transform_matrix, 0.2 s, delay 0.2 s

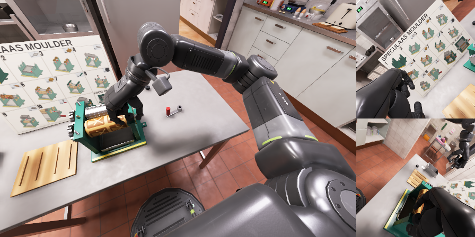R 393 1 960, 0 0 -100, 1 100 0, 22, tips 14 21 125, 15 71 126, 6 44 74, -10 41 66, -22 40 59. L 511 378 1013, 0 0 -100, -98 19 0, 17, tips 17 -24 106, 17 -69 107, 6 -44 74, -10 -40 66, -21 -40 59. Base. Camera 141 -31 1265, 53 -29 -80, -40 -91 6
right matrix: -1.000 0.011 0.000 0.393 0.011 1.000 0.000 0.001 0.000 0.000 -1.000 0.960; gripper: 0.022; thumb: 0.014 0.021 0.125; index: 0.015 0.071 0.126; middle: 0.006 0.044 0.074; ring: -0.010 0.041 0.066; little: -0.022 0.040 0.059
left matrix: -0.190 -0.982 0.002 0.511 -0.982 0.190 -0.003 0.378 0.003 -0.002 -1.000 1.013; gripper: 0.017; thumb: 0.017 -0.024 0.106; index: 0.017 -0.069 0.107; middle: 0.006 -0.044 0.074; ring: -0.010 -0.040 0.066; little: -0.021 -0.040 0.059
base: 0.000 0.000 0.000

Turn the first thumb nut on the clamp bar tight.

right matrix: -1.000 0.013 -0.002 0.425 0.013 1.000 0.001 0.004 0.002 0.001 -1.000 0.959; gripper: 0.019; thumb: 0.015 0.023 0.124; index: 0.015 0.070 0.126
left matrix: -0.190 -0.982 0.001 0.512 -0.982 0.190 -0.003 0.378 0.003 -0.002 -1.000 1.012; gripper: 0.018; little: -0.022 -0.039 0.058
base: 0.000 0.000 0.001
